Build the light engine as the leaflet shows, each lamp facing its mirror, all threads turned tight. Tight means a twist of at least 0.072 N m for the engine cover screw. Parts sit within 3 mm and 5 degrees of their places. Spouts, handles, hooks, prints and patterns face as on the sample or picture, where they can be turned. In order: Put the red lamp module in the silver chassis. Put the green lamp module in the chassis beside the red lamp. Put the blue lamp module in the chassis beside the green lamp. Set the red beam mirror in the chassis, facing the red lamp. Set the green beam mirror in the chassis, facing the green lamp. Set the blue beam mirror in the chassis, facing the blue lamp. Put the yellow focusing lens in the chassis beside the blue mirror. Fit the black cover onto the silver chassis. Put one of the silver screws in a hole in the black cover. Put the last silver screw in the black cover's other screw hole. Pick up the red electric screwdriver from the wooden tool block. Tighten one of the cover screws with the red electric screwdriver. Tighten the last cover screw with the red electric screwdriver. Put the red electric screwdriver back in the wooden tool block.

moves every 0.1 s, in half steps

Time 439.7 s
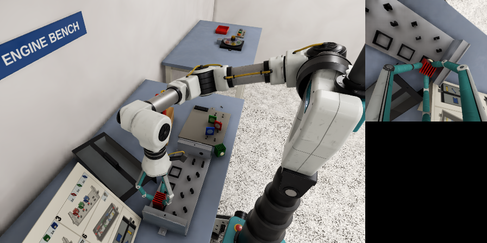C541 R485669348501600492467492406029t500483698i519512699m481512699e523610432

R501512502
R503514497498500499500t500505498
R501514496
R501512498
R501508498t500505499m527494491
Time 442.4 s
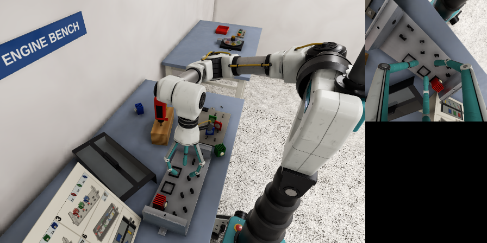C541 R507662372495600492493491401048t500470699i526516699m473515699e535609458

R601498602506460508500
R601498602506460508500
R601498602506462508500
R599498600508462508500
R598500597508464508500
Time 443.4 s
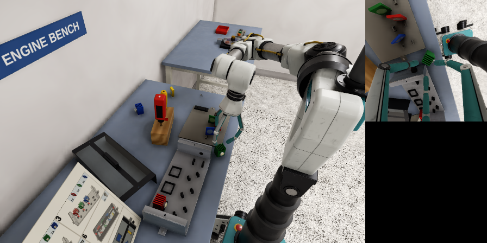C541 R542664410487599495536500407048t500470699i526516699m473515699e580603495

hold
hold
hold
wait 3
R499498496
hold
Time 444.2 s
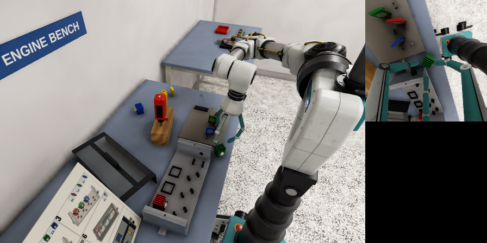C541 R543664410488599495536500407048t500470699i526516699m473515699e583602496

hold
hold
R502498494502486499500t500497500i502500500m499501500
R502498494505468497500
R500496492509448496500
R500496492510434494500
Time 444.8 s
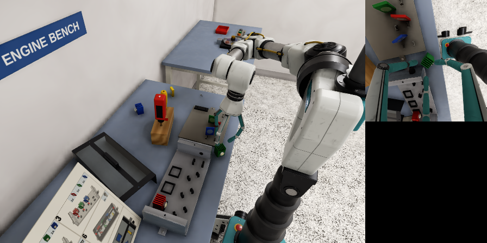C541 R543664410490599496550501413051t500467699i528516699m473516699e580602495

R500496492510426494500
R500496492508422494500e481484495
R500496492508422494500e479484494
R498498491508424494500e478484496
R500498492506432493500
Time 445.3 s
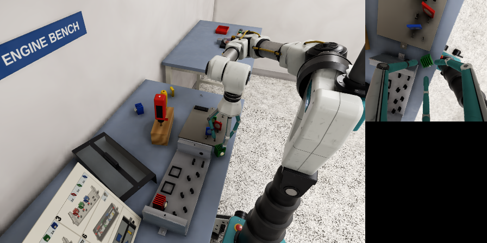C541 R543664409496600498588503453052t500467699i528516699m472516699e574599493

R500500494504442493500
R501502496504456495500
R501502496503466497500
R501500496
R501498496500490500500
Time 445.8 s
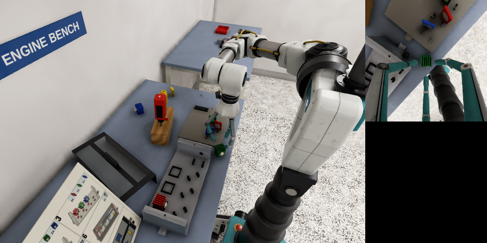C541 R543664409500600500599500483052t500467699i528516699m472516699e570598492

hold
hold
hold
R501498498499486502500t500499500i501501500m499501500
R502498501499468504500
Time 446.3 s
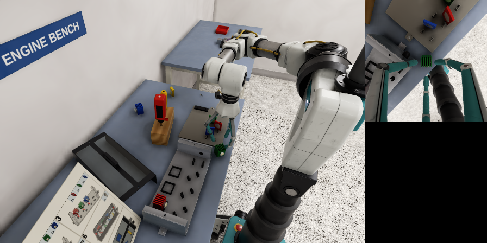C541 R543664409500600500599500486052t500467699i528516699m472516699e571598492

R502496501498448506500
R504496501500434508500
R503496503499426510500
R503496503501422511500e534480520
R503498503501424511500
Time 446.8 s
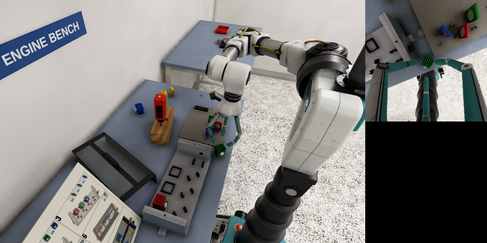C541 R543664410495600498595506532054t500466699i529517699m472517699e575596494

R502498501501426511500
R502500501501434511500
R502500501504442509500
R502500501504454507500
R501500498503466505500
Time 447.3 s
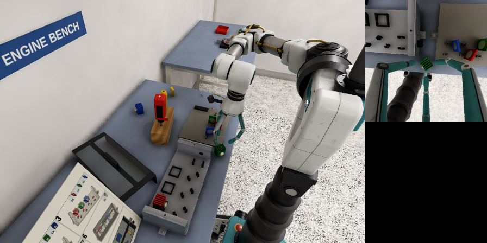C541 R543664410489599496569511572054t500466699i529517699m472517699e579594496

R501500498501480502500
hold
hold
hold
R501518496
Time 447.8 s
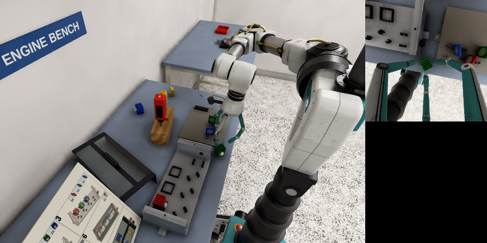C541 R543664410488599495562511578054t500466699i529517699m472517699e580593497

R501536496499500502500
R503552497
R503556497e522522502
R503550497
R501538498
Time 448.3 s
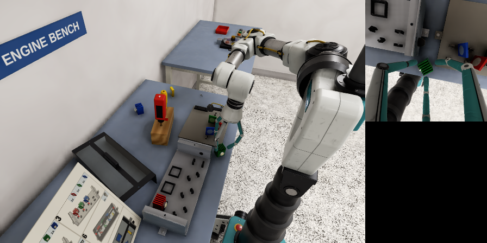C541 R543674410488599495562511578054t500466699i529517699m472517699e582598497

R501522496
hold
hold
hold
Rt500502500i498499500m502499500
Rt500508500i493496500m507496500
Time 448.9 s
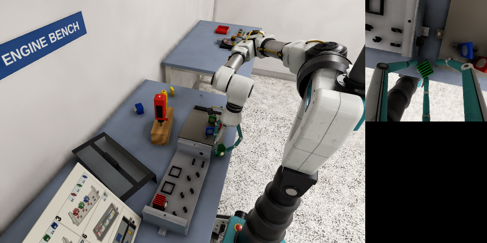C541 R543677410488599495562512578053t500467699i529516699m472517699e582600496

Rt500511500i490495500m510494500
Rt500511500i490495500m510494500
Rt500501500i500500501m500499500
Rt500506498i495497498m508493497
Rt500514495i486492494m517486493
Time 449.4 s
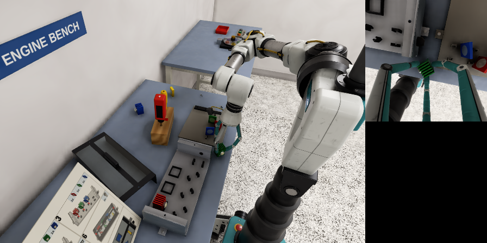C541 R543677410487599495562512578037t500474700i520512699m479514700e582600496

Rt500520493i479488491m523483490
Ri483490493m522483491
Rt500511497i491494497m514487494
Rm514486494
Ri491495497
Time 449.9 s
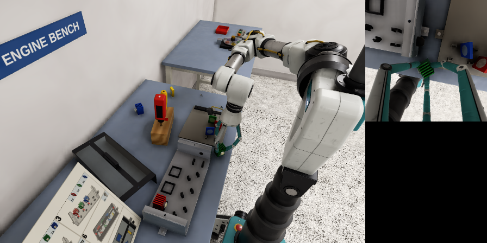C541 R543677410488599495562512578033t500475698i517510697m480514699e582600496

Rt500512497
hold
Rm513485495
R499484498
R496458499500498500500
R479434507500492500500
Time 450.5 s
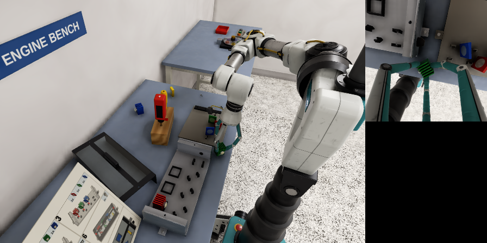C541 R543675410487599495562512578033t500475699i516510697m479514699e582599497

R454418518501482498500
R423420533501472498500t500514496i490494497m517483493
R399434543501464498500t500516496i487492496m519482492
R385452543500460500500t500518495i485491495m522480490
R377462533500458500500e467476491
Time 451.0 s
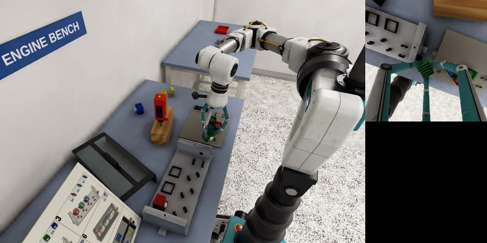C541 R527661417490599493546511588032t500475699i515510697m479513699e580590497

R376464506500456500500e437478479
R384460470502456501500i486492495
R400456433501456502500
R420454406499456502500
R438456386499456502500
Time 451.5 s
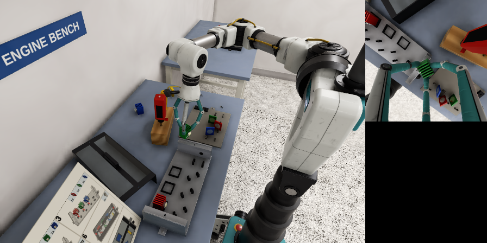C541 R504653411493599490515511598032t500475698i515510697m479513699e561586489

R453458377499456502500
R463462372499458502500
R467470369497460503500i487491495m522479490
R470490367498468501500
R471512370498480501500
